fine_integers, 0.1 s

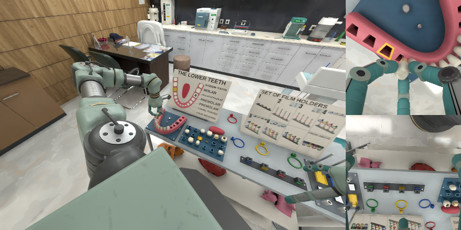R 436 -119 256, 0 0 -100, 0 100 0, 142, tips 0 -82 147, 71 41 147, -71 41 147. L 304 579 88, 0 0 -100, 27 -96 0, 18, tips 0 17 146, 15 -8 146, -15 -8 146. Base. Head 54 46. Camera 71 68 648, 40 56 -72, 81 -58 0
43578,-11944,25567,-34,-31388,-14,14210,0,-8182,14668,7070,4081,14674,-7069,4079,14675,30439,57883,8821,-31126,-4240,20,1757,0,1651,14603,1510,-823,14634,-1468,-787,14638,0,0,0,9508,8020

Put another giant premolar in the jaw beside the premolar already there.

43614,-11947,25550,-32,-31380,-22,14210,0,-8180,14669,7068,4079,14675,-7068,4079,14675,30233,58537,7751,-31106,-4336,36,297,0,648,14161,73,-50,13888,-121,-59,13928,9,-3,-1,9498,8020
